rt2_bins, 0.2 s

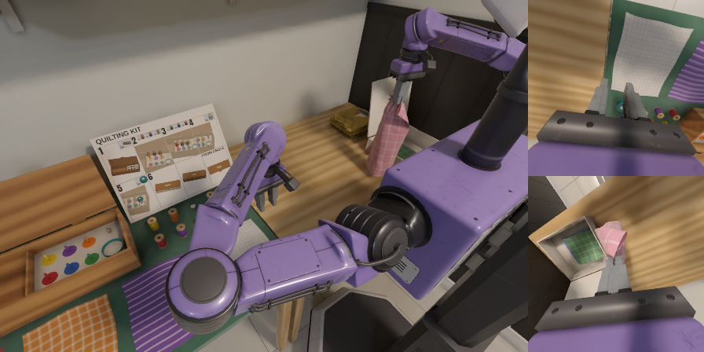R 385 -248 325, -2 1 -100, 27 96 0, 2. L 347 287 180, 0 0 -100, -1 100 0, 29. Base. Camera -65 541 717, 64 -38 -67, -53 -85 -2

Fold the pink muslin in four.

0 128 128 128 128 128 128 247 128 128 128 128 128 128 178 128 128 128
